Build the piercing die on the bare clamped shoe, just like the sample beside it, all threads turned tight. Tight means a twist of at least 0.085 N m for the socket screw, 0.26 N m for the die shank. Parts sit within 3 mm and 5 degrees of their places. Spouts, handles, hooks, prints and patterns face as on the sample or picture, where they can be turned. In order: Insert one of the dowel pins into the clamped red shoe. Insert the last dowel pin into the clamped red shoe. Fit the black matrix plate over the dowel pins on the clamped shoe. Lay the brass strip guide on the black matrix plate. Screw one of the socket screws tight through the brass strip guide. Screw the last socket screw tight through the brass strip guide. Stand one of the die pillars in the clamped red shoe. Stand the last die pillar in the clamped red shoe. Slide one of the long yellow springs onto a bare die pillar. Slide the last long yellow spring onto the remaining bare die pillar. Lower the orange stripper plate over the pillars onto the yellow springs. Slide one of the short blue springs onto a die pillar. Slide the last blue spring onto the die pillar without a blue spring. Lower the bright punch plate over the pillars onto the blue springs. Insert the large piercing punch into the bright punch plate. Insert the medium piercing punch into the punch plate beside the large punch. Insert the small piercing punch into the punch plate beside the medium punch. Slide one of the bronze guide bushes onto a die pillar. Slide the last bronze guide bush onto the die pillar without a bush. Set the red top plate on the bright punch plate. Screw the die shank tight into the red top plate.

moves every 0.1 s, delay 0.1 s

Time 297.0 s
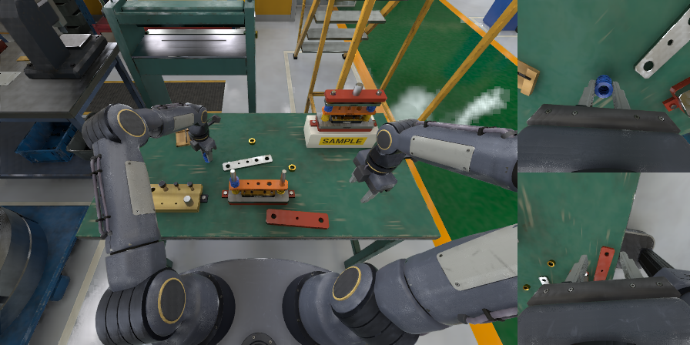C556 R575644330500600500524500403060e588539269 L449682391500600500571500429030e428579329 E500556

L536474480
L537475479
L539475478
L540475477
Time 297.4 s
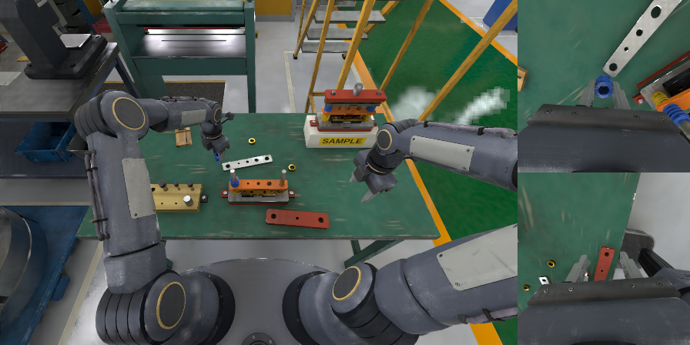C556 R575644330500600500524500403060e588539269 L462673384500600500571500429030e433571326 E500556

L541475477
L543474476
L543475476
L543475476
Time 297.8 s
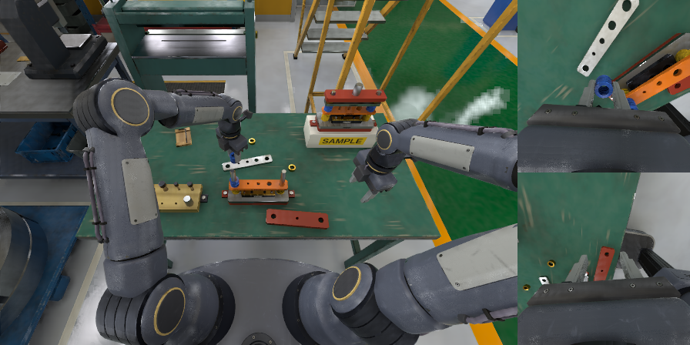C556 R575644330500600500524500403060e588539269 L479662375500600500571500429030e440562321 E500556

L542475476
L543475476
L543475476
L543476476
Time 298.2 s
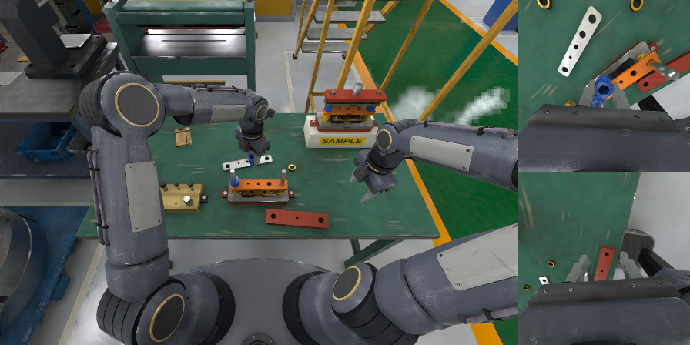C556 R575644330500600500524500403060e588539269 L497652365500600500571500429030e448556317 E500556

L542478476
L542482476
L538487478
L527495484e515502500
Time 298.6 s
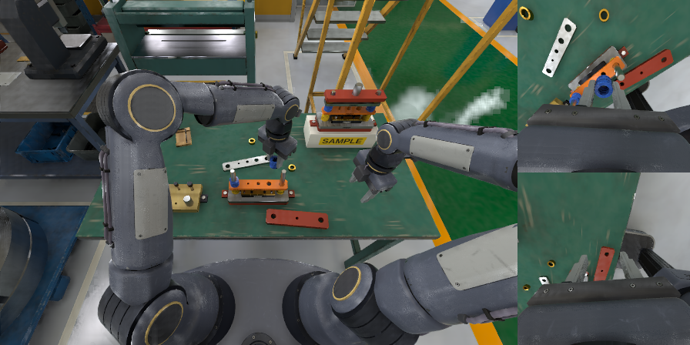C556 R575644331500600500524500403060e588539269 L517644355500600500571500429030e460552312 E500556

L516502490
L506504496
L501502498
hold
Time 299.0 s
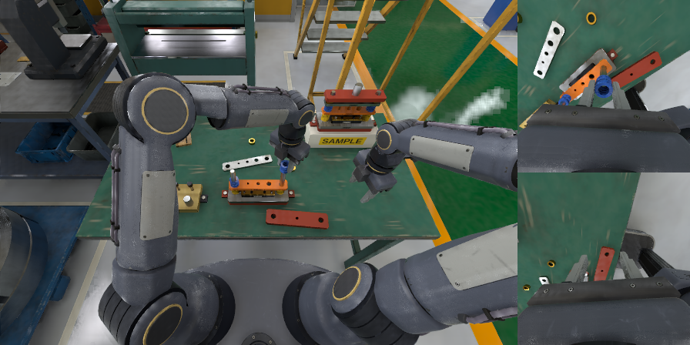C556 R575644331500600500524500403060e588539269 L521645352500600500571500429030e462553313 E500556

R499499499
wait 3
L498499500
hold
L498499499
hold
hold
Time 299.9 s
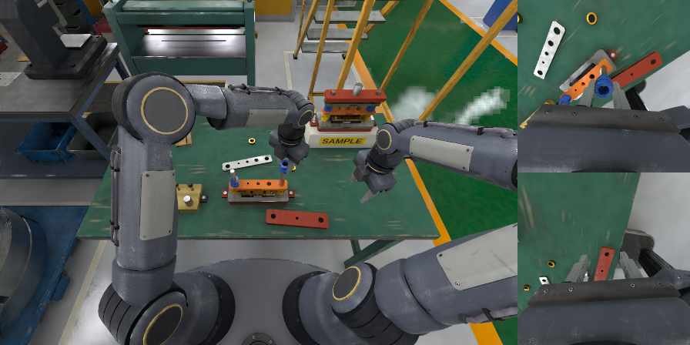C556 R575644331500600500524500403060e588539269 L521645353500600500571500429030e462553313 E500556

L499503499
L498508499
L498511499
L499512499
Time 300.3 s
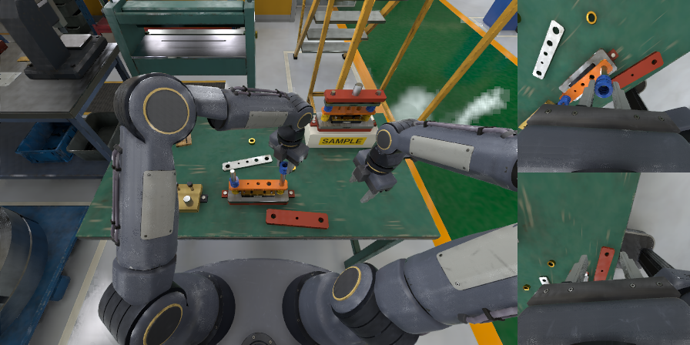C556 R575644331500600500524500403060e588539269 L521647353500600500571500429030e462553313 E500556

L499517498
L499524498
L499530499
L499534499
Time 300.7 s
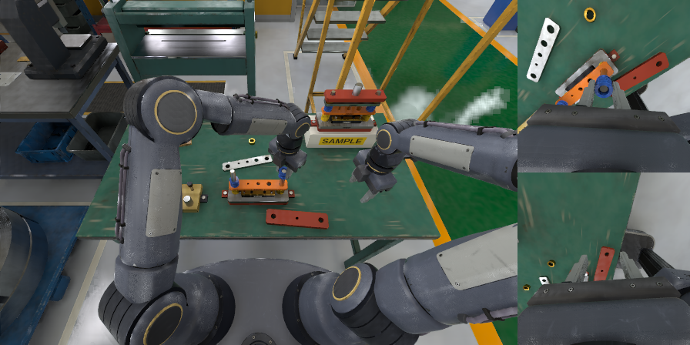C556 R575644331500600500524500403060e588539269 L521655352500600500571500429030e464556315 E500556

L498531499
L499522499
L499515499
L499510499
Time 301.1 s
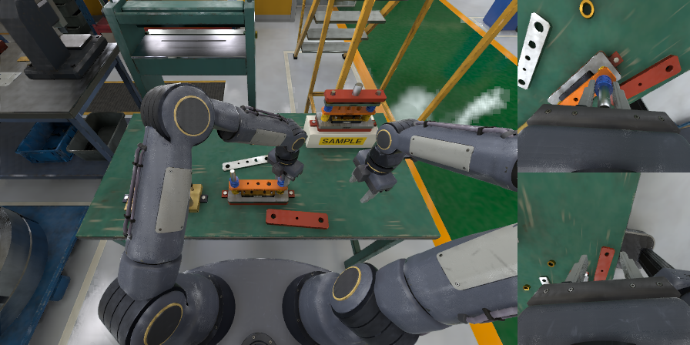C556 R575644331500600500524500403060e588539269 L521668352500600500571500429030e467562319 E500556

hold
hold
hold
L499499499
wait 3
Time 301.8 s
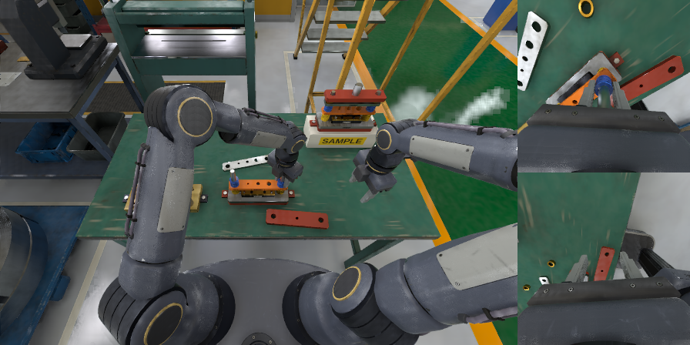C556 R575644331500600500524500403060e588539269 L521668352500600500571500429030e468562320 E500556

L499499499500500500512
hold
hold
hold
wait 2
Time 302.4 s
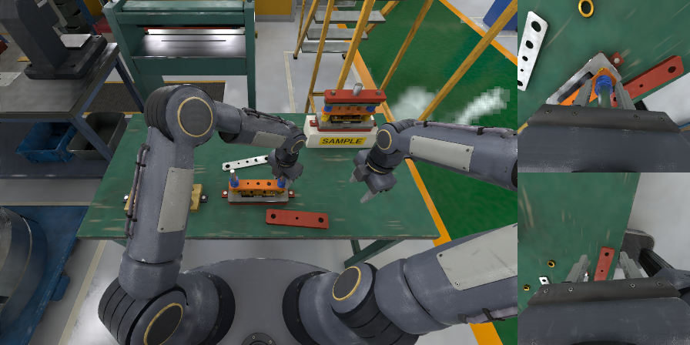C556 R575644331500600500524500403060e588539269 L521668352500600500571500429042e468562320 E500556

R497500501 L499497499
R493502507 L499491499
R486506516 L497486498
R477511528 L492484495500499500500
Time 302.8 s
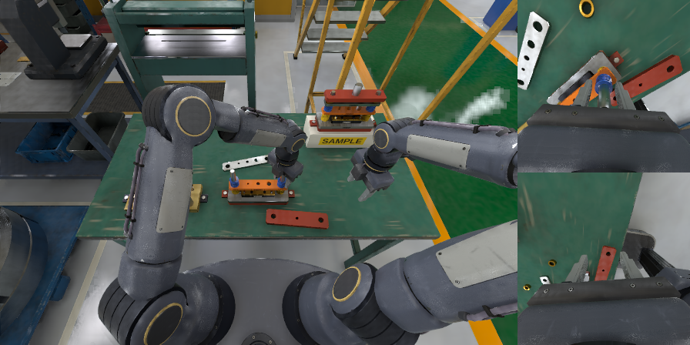C556 R572646334500600500524500403060e589541273 L520665352500600500571500429042e467561319 E500556

R469515536 L483486489500497500500
R464516540 L470491482500494500500
R463516538 L460496476500492500500
R462517537 L455499473500491500500
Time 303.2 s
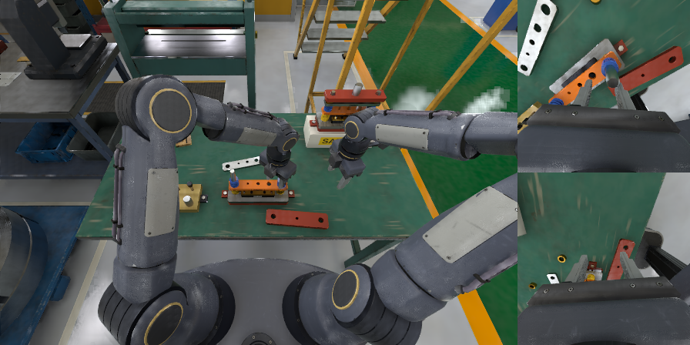C556 R560652348500600500524499403060e591547288 L512662347500600500575500434042e462555315 E500556

R461517535 L453501472500491500500
R459517534 L451502472500490500500
R458517533 L450503474500490500500
R456517531 L447503477500490500500
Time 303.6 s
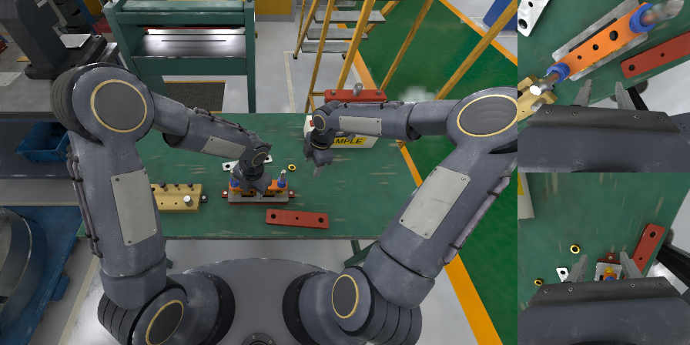C556 R544659363500600499524499403060e585557307 L493662336500600500583500445042e450547307 E500556

R455517530 L444504483499489500495
R454517527 L444504489499488500500
R452518526 L442504495500488500500
R452517524 L444504501500489501500
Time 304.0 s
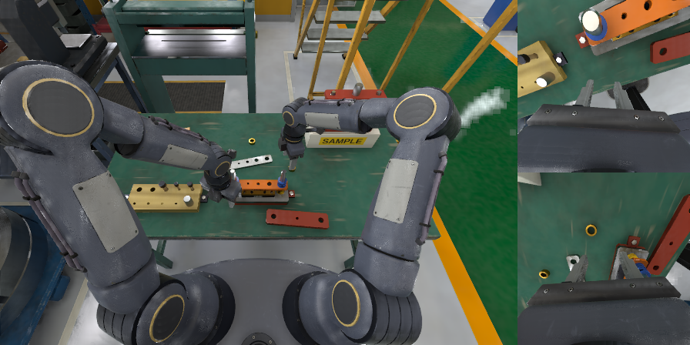C556 R526667375501600499524499403060e572568322 L470664330501600500591499459037e438542299 E500556

R451517522 L443504507500489501500
R450517520 L444504512500489501500
R449517518 L445504517500489500500
R451516516 L448503520500489500500
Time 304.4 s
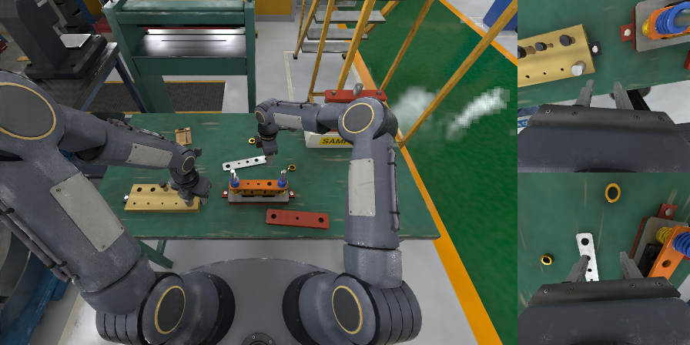C556 R503675385501600500524499403060e551582333 L445666335500600500597500475037e426543295 E500556

R455514513 L448503524500489500500
R468510509 L451503526500490501500
R482505505 L453503527500490501500
R493502501 L455503528501490501500
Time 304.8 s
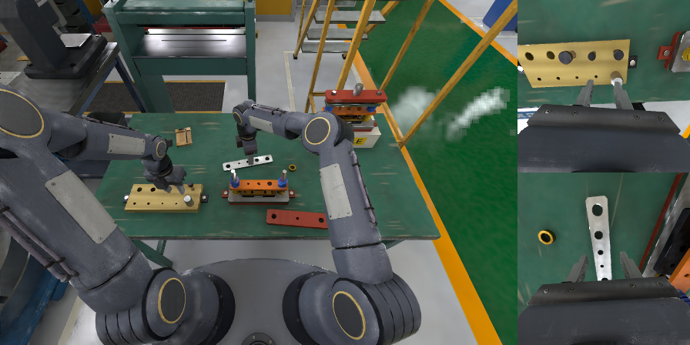C556 R489679389501600500524500403060e539591335 L426668344500600500599500488037e420546296 E500556

L459503526501492500500
L470502519500494500500
L483500511500496501500
L493499505
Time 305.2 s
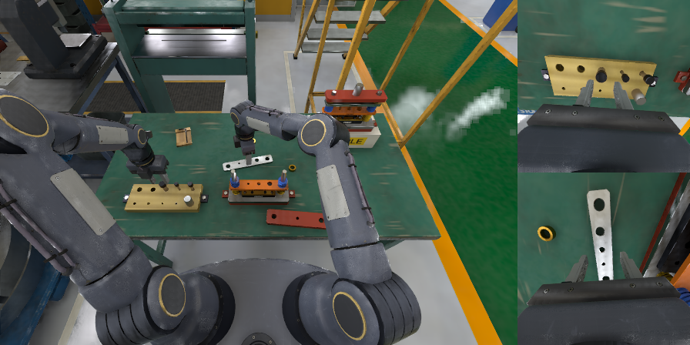C556 R488680389501600500524500403060e537592335 L411669354501600499600499499037e414552300 E500556

R501499499
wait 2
R501499499
hold
R502499500 L503499499
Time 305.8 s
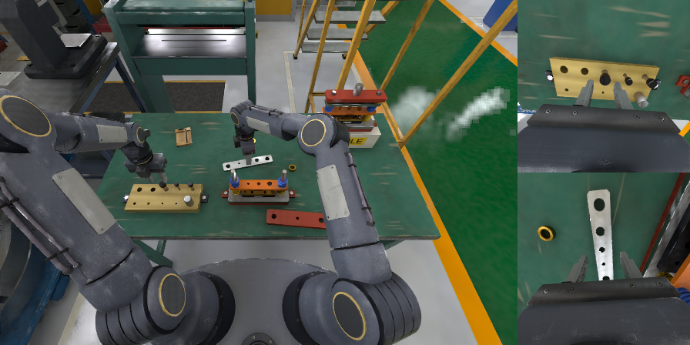C556 R488680390500600500524500403060e537592335 L409669355500600500600500500037e414553301 E500556

L504499499
R502499499
hold
hold
R501500499
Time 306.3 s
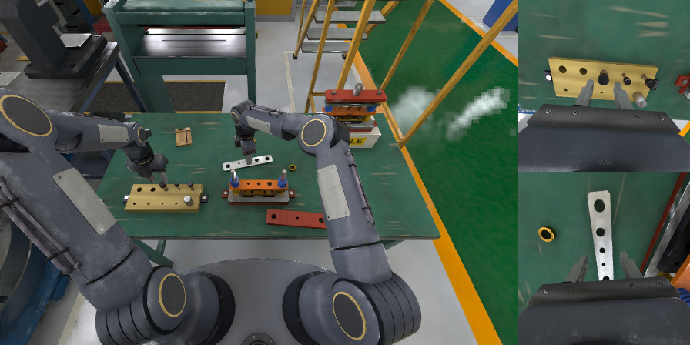C556 R488680390500600500524500403060e537592335 L410669355500600500600500500037e414553301 E500556

R501505499
R501511499e502512503
R501518499e500515503
R502523499
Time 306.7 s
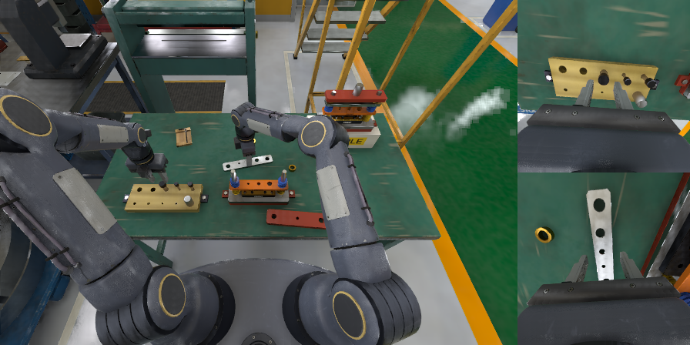C556 R488684390500600500524500403060e538596336 L410669355500600500600500500037e414553301 E500556

R501521499
R501515499
R501507499
hold
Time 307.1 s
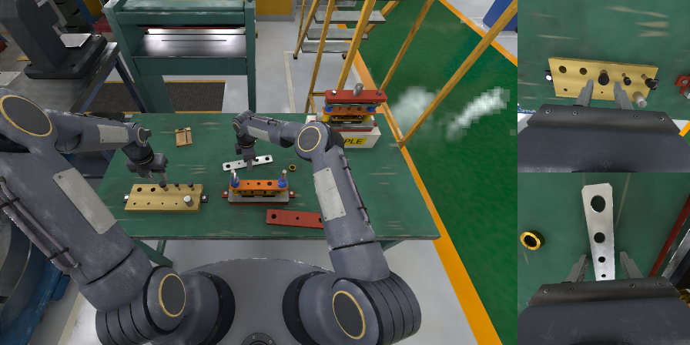C556 R488691390500600500524500403060e537599337 L410669355500600500600500500037e414553301 E500556

hold
R501499499500500501460
R501499499500500501460
R501499499500500500460
hold
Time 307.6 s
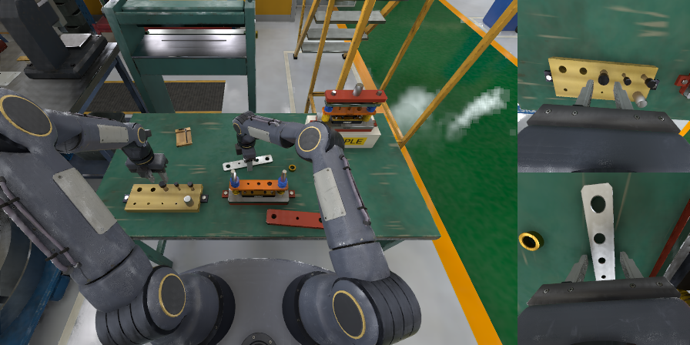C556 R489691390500600500524500403060e537600337 L410669355500600500600500500037e414553301 E500556

R501499499500500500460
R501499499500500500460
hold
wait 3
R501491499
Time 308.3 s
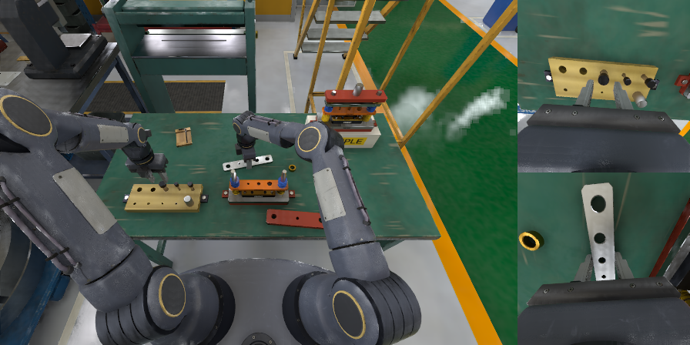C556 R488691390500600500524500403040e537600337 L410669355500600500600500500037e414553301 E500556

R501481498
R501466498
R501454495501501500500 L501498498
R502449493
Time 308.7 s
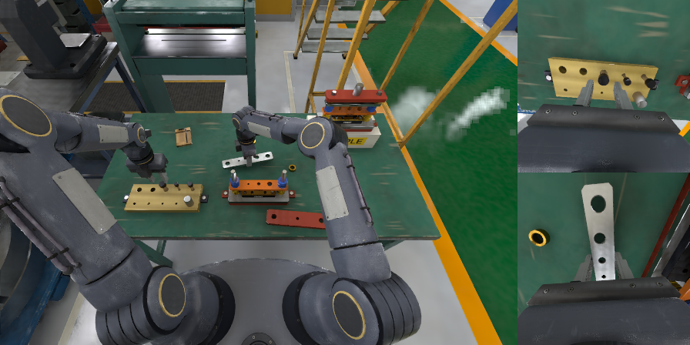C556 R489681389500600500523500403040e538592335 L410669354500600500600500500037e414553301 E500556

R504450489500502501500
R506453485500503501500
R507452479500504500500
R509456471500505500500e519467487
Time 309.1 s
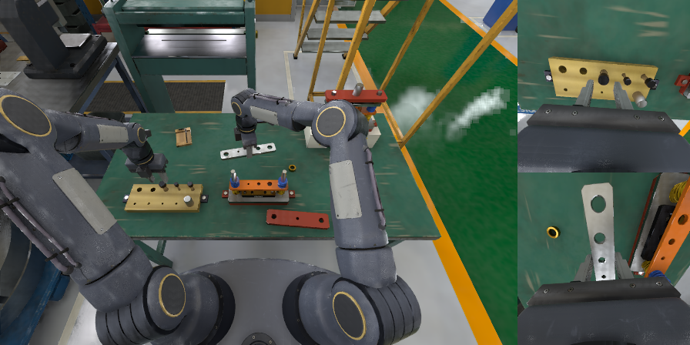C556 R490662383500600501519501402040e544577331 L410669354500600500600500500037e414553301 E500556

R511459464500506500500e523464482
R515466457500507500500
R516471451499508500500
R516479450499509500500
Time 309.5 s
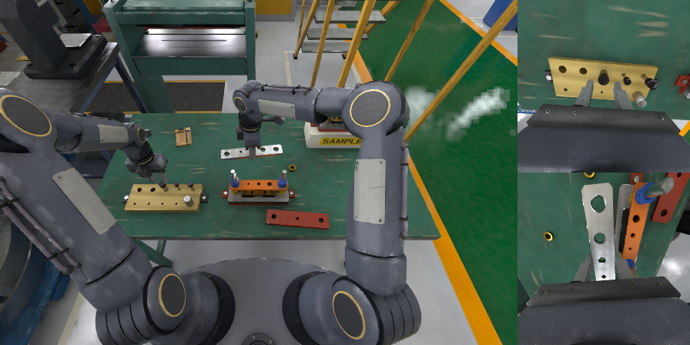C556 R495649369500600501511501401040e552565324 L410669354500600500600500500037e414553301 E500556

R515486454500508500500
R511496466500506500500
R507504480
R503505492499501500500
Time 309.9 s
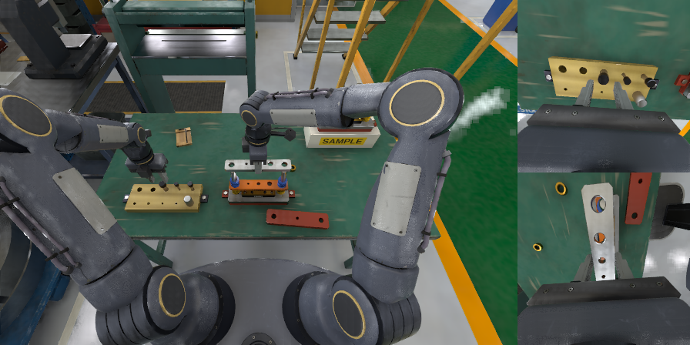C556 R500646353500600501501501400040e559553314 L410669355500600500600500500037e414553301 E500556

hold
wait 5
R500497499
hold
hold
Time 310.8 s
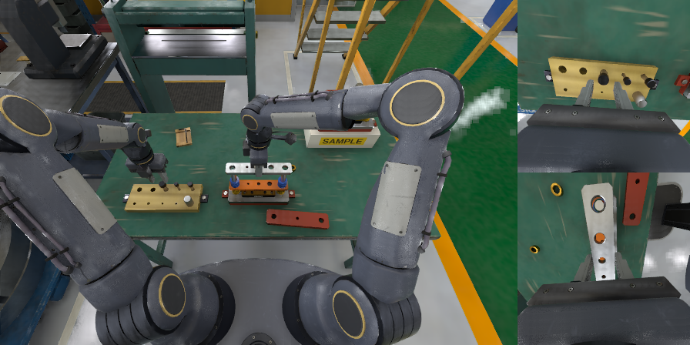C556 R500647352500600500501500400040e559554314 L410669355500600500600500500037e414553301 E500556

hold
R501501499
R501506499
R501509499
R501510499
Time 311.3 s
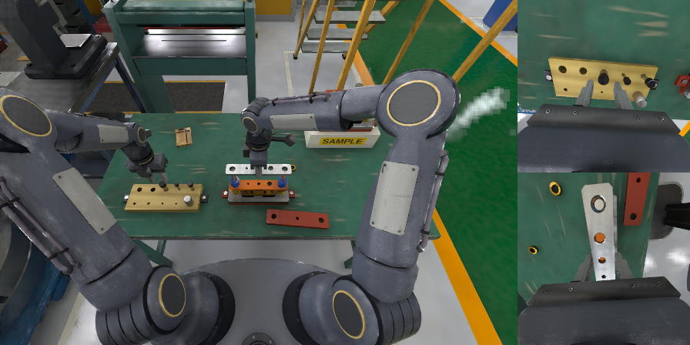C556 R500650352500600500501500400040e559554315 L410669355500600500600500500037e414553301 E500556

R501515499
R500520498
R501521498
R501517499
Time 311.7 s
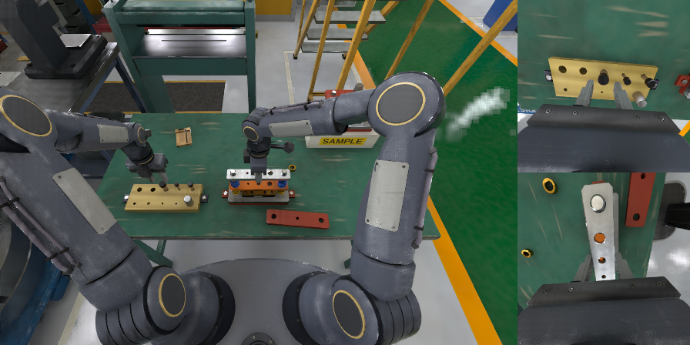C556 R500658352500600500501500400040e557557317 L410669355500600500600500500037e414553301 E500556

R501512499
R500508499
hold
hold
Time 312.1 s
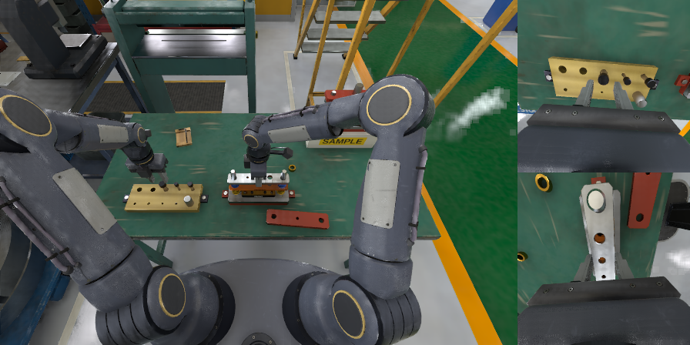C556 R500663352500600500501500400040e556560320 L410669355500600500600500500037e414553301 E500556

R501500499
hold
R501497499
hold
hold
hold
R500499499500500500511
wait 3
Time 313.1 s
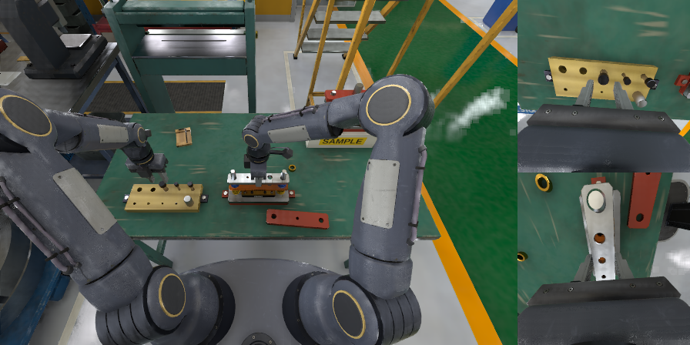C556 R500663352500600500501500400040e556560320 L410669355500600500600500500037e414553301 E500556

hold
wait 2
R501494499 L501505499
R502487499 L501513499
R508476498501503500500 L500518499
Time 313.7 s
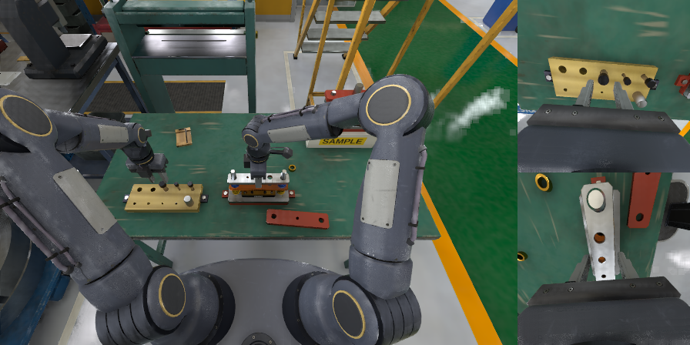C556 R500663352500600500501500400051e556560320 L410670355500600500600500500037e414553302 E500556

R517469498501506500500 L500517499500500500462
R528469497500510500500 L501510499
R538474497499514500500 L501504499
R547481496500517500500
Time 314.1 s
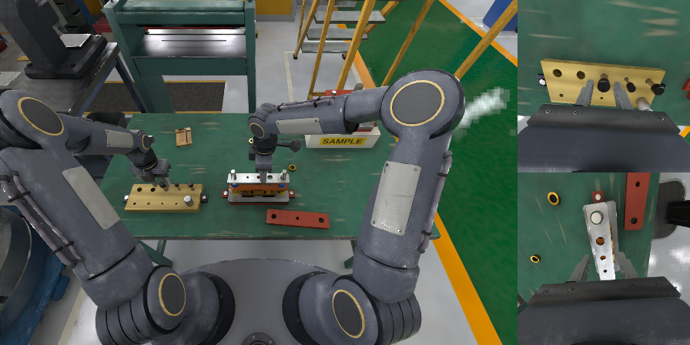C556 R506652352500600501493501400051e562553313 L410677355500600500600500500037e413557306 E500556

R550487496500518500500
R552492496500519500500
R553494496500519500500
R556496496500520500500
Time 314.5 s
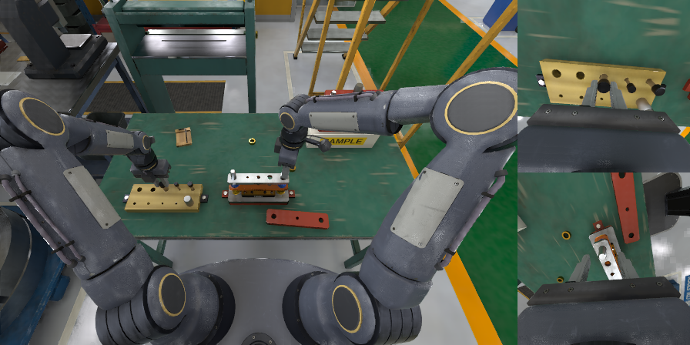C556 R525646351500600500468500405051e572547302 L410677355500600500600500500022e413557306 E500556

R554498497500519500500
R554499496500520500500
R553498496500519500500
R542498497500515500500
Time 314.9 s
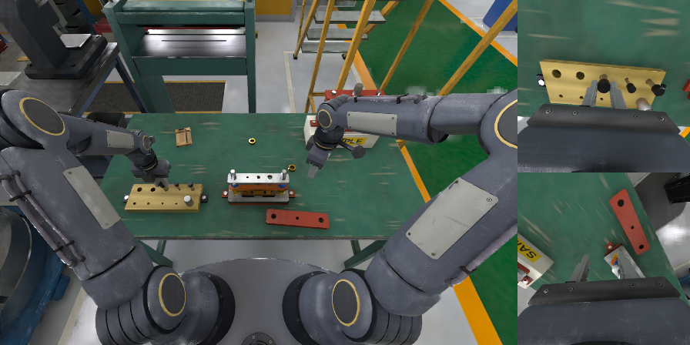C556 R551645349500600501440500420051e582543290 L410677355500600500600500500022e413557306 E500556

R530499498500511500500
R515499499
R506499499500502499500
hold
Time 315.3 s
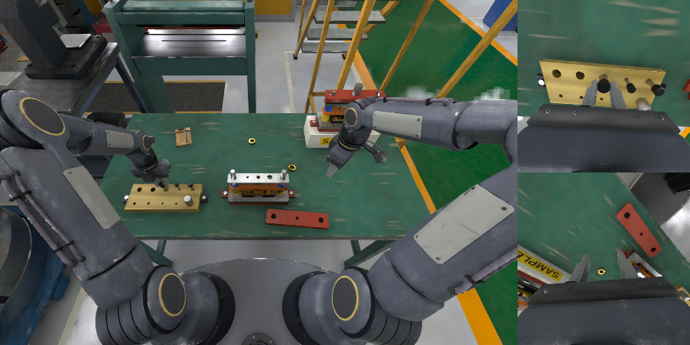C556 R561644349499600500430500429051e583542287 L410677355500600500600500500022e413557306 E500556

hold
hold
hold
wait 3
L500490499
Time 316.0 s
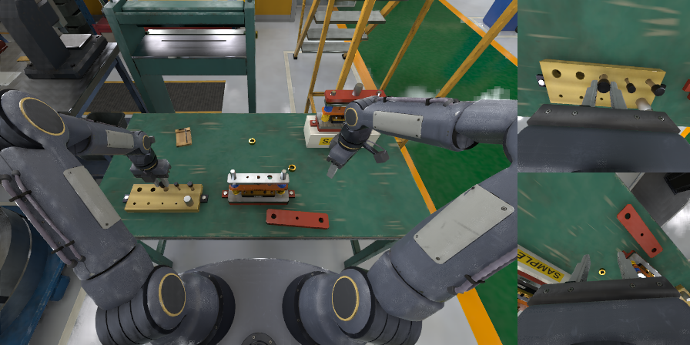C556 R561644349500600500430500429051e583542287 L410677355500600500600500500022e413557306 E500556

L500480500
L503469500
L507463501
L516460504
